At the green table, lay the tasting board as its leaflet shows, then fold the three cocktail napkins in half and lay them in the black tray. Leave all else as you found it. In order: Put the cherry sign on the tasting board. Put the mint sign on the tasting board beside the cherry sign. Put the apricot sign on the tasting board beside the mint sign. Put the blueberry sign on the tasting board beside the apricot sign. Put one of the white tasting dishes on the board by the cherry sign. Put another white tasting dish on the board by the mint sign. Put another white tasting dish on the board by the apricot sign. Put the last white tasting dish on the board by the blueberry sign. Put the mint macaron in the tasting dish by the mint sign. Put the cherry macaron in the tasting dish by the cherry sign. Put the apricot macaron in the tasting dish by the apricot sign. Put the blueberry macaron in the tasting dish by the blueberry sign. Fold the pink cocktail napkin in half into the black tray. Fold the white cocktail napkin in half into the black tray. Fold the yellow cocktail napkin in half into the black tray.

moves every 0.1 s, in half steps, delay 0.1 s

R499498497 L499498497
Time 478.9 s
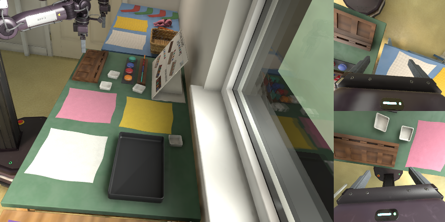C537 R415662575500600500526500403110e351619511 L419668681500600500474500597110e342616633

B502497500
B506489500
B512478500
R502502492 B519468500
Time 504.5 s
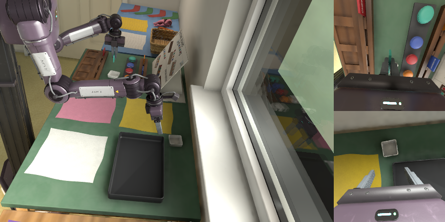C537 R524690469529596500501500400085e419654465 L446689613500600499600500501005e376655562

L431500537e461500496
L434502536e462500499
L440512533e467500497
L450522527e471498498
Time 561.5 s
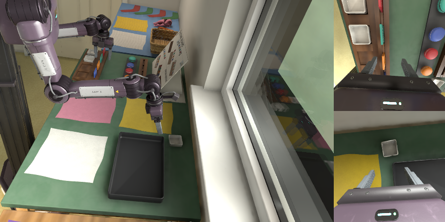C537 R524690469529596500501500400085e419654465 L436691604499600501600501491070e352654576

L563498453499506497500e550510521
L563498453499508497500e554508519
L561498454498508499500
L562498455500508500500
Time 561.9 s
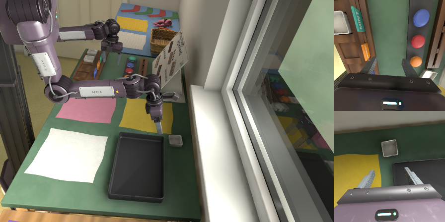C537 R524690469529596500501500400085e419654465 L450691594500600500599500485073e362656581

L563498453500508500500
L563498453498508499500
L562498452499508497500
L562498452499506497500
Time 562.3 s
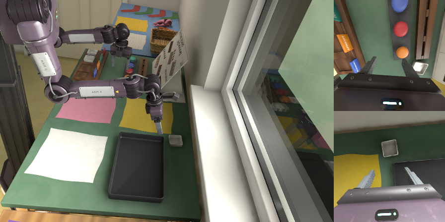C537 R525690469529596500501500400085e419654465 L465691584500600500598500479073e376656581

L562498455498506499500
L562498455500508500500
L563500453501508498503
L563500453499508497500
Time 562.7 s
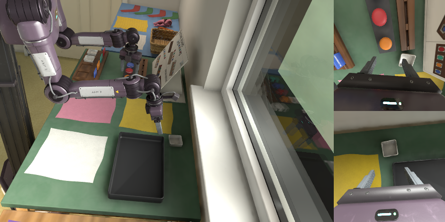C537 R525690469529596500501500400085e419654465 L481691573500600500596500473073e392654578

L560504456498508499500
L551524462500506500500
L539546472500504500500
L520558486
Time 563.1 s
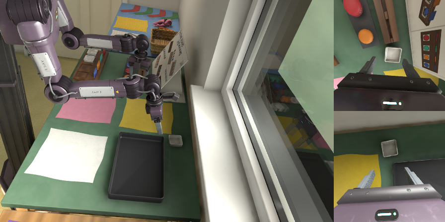C537 R525690468529596500501500400085e419654465 L493697564499600500595501469076e403650572

L504558498499500497500
L496550502
L495536502
L497518501
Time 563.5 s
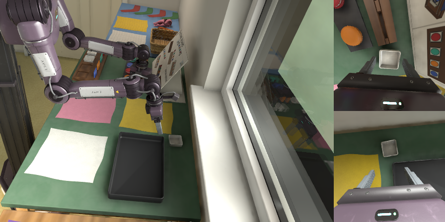C537 R524690469529596500501500400085e419654465 L493707563500600500595500469076e403650570

hold
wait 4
L496498502
hold
hold
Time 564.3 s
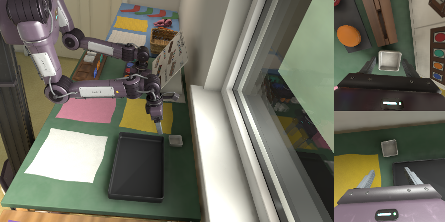C537 R525690469529596500501500400085e419654465 L493708564500600500595500469076e403650570

hold
L499498502500500500496
hold
L497498501
L497498501500500500496
hold
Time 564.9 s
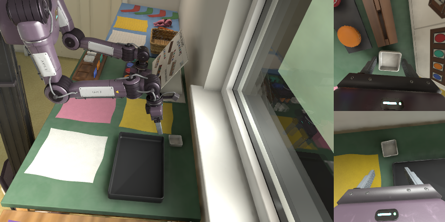C537 R525690469529596500501500400085e419654465 L493708564500600500595500469072e403650570

L497498501500500500496
hold
L497498501500500500496
hold
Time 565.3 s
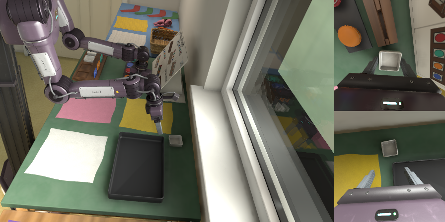C537 R525690469529596500501500400085e419654465 L493708564500600500595500469064e403650570

L499500502498500499496
hold
hold
L497500501
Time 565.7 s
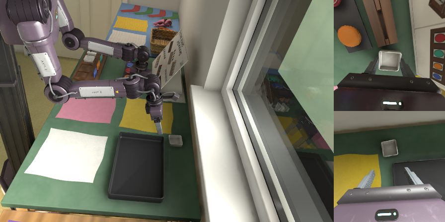C537 R524690468529596500501500400085e419654465 L493708564500600500595500469059e403650570

L497500501501500498496
hold
hold
L497482501
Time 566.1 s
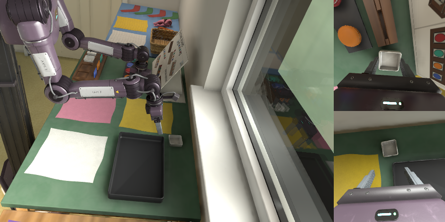C537 R525690469529596500501500400085e419654465 L493708564500600500595500469059e403650570

L497464501
L499448502
L496440502
L485438506
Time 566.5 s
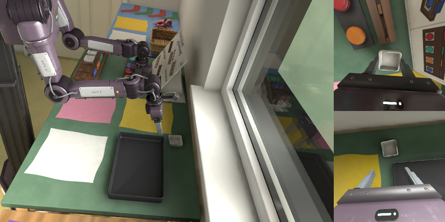C537 R525690469529596500501500400085e419654465 L493698564501600500595499469059e403650572

L473444512499498502500
L453464522499496502500
L438486529500492500500e456516525
L432498531500492500500
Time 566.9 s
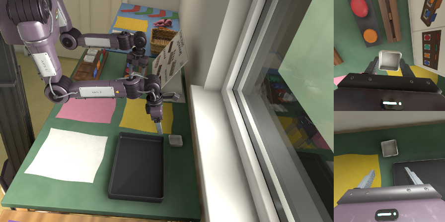C537 R525690468529596500501500400085e419654465 L486690567500600500596500471059e399652574

L432500531500492500500
L430500530501492503500
L432500531501492503500
L432500531500492500500
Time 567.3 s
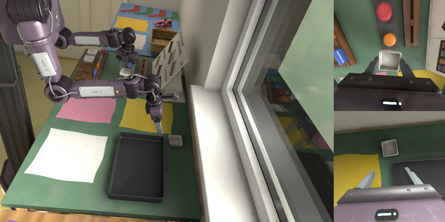C537 R524690469529596500501500400085e419654465 L471690573500600500597500477059e385655579

L433500529500492500500
L433500529500494500500
L432498531500494500500
L430498530499492502500e440494512
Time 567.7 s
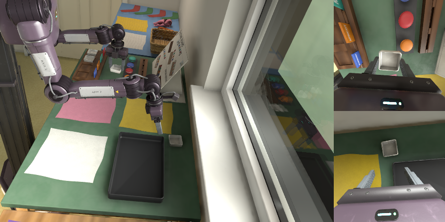C537 R524690469529596500501500400085e419654465 L457690580501600500598499482059e371656582

L431500528501492503500
L433500529502492501500
L433500529500492500500
L433500529500492500500
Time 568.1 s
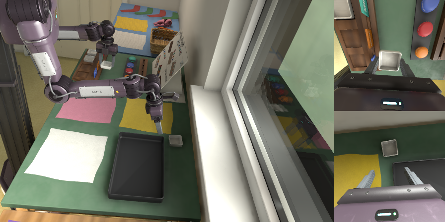C537 R524690469529596500501500400085e419654465 L442690586500600500599500488059e356654583

L433500529500492500500
L432498531502492501500
L433498529502492501500
L433500529500494500500
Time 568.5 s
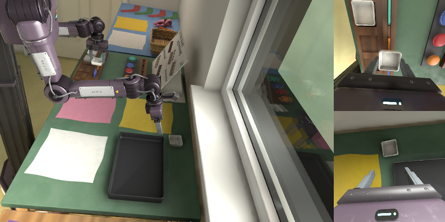C537 R524690469529596500501500400085e419654465 L427690593500600500600500495059e342650579

L433502529500494500500
L434508527500492500500
L442518525502492501500e474480453
L464536514e491490463
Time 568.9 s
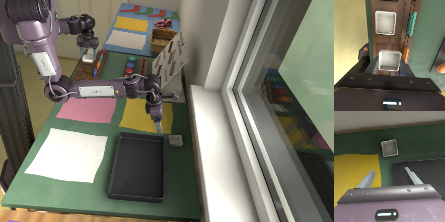C537 R524690469529596500501500400085e419654465 L412692599501600500600499501059e330643565

L485548506e507500467
L495544502e513504473
L498532499e514504480
L498516499e509502492
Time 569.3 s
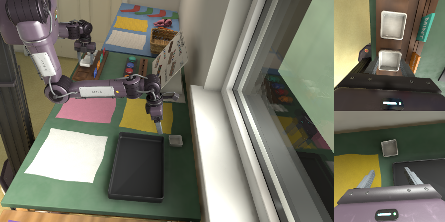C537 R525690469529596500501500400085e419654465 L410701600500600500600500501059e332643560

Le505502498
L498500499
hold
hold
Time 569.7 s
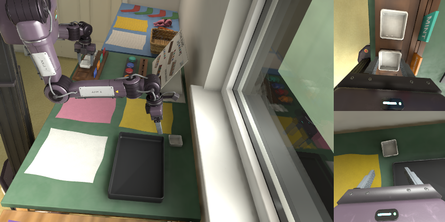C537 R524690469529596500501500400085e419654465 L410702600500600500600500501059e332643558

hold
L500502500
L500504500
L498504499
L497504501
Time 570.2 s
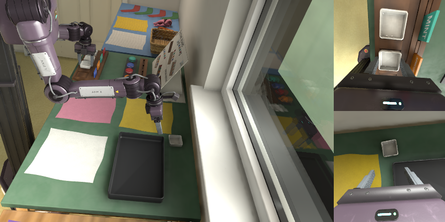C537 R524690469529596500501500400085e419654465 L410703600500600500600500501059e333643558

L497506501
L500506500
L498506499
L497506501
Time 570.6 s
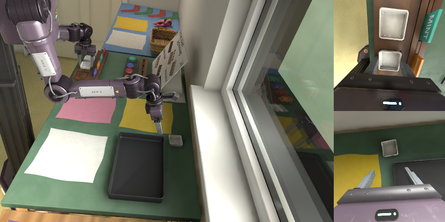C537 R524690469529596500501500400085e419654465 L411704600500600500600500501059e333644557

L497506501
hold
hold
L498502499500500500511
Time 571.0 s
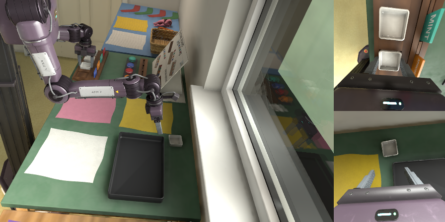C537 R524690469529596500501500400085e419654465 L410705600500600500600500501059e334644557

L498500499
hold
hold
hold
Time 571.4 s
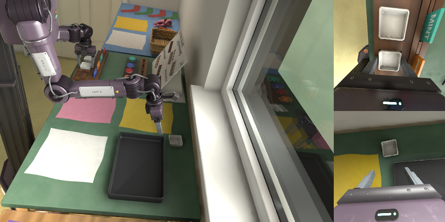C537 R524690469529596500501500400085e419654465 L410705600500600500600500501070e334644557

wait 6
L498500499
hold
hold
hold
R504502500 L498480499
R510504499500498500500 L500460500
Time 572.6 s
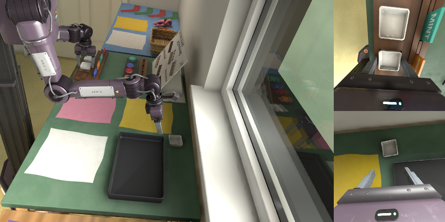C537 R525690469529596500501500400085e420654465 L410703600500600500600500501070e333643558

R513504498 L501446503
R514508499502498501497 L508440507e496504544
R519508499501496503500 L528454520e524522548
R522508498 L549472535498500499497e554538547
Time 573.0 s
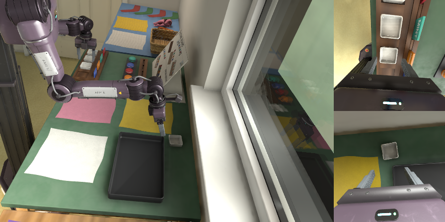C537 R528691468529596501503501400085e422653465 L412693601500600500600500501070e331643564

R522510498499498502500 L560488543
R520510497500496500500 L564496545
R520508497500496500500 L564498545
R518508496499498502500 L562498544
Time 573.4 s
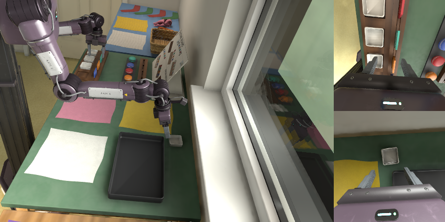C537 R534694468527596502506500400082e429651465 L428691612500600499600500501067e349653575

R520508497499498502497 L562500544
R520510497502496501496 L564500545
R520510497502496501500 L564498545
R518512496 L562498544501500498497
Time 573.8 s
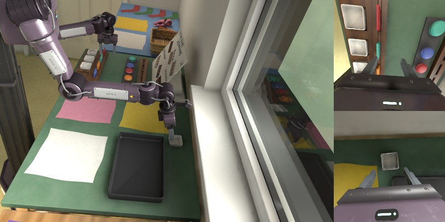C537 R538696468526597503508501400078e433650465 L440691620500600499600500501067e361655580

R518512496499498502500 L562498544
R514514499 L564498545
R512516500500498500500 L565498544
R510520499 L563498543
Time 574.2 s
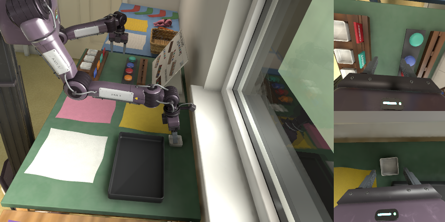C537 R542700467524597503509500400078e437647465 L455691631500600499600500501064e377655586

R508522498 L562498544
R504522500 L562498544
R503520502 L556502539
R504516500 L548510534501500498497
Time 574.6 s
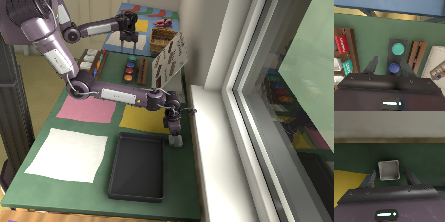C537 R544705467525597503510500400078e440646465 L469691640500600499600500501064e393651592

R501512498 L529520521
R500510500 L511524509
L500516500
hold
